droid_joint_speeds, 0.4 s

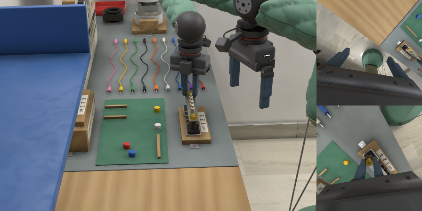R joints 111 51 -100 129 -76 87 -146, 576 -165 79, 0 0 -100, -67 74 0, 21. L joints 119 52 -92 115 -65 102 -115, 631 225 265, 0 0 -100, 0 -100 0, 110. Torso joints 458. Camera 1232 1108 790, -35 -81 -47, -91 41 -2

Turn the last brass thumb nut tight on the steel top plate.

[0.07, -0.01, -0.08, 0.00, 0.02, -0.04, 0.72, 0.89, 0.00, 0.00, 0.00, 0.00, 0.00, 0.00, 0.00, 0.00, -0.001]
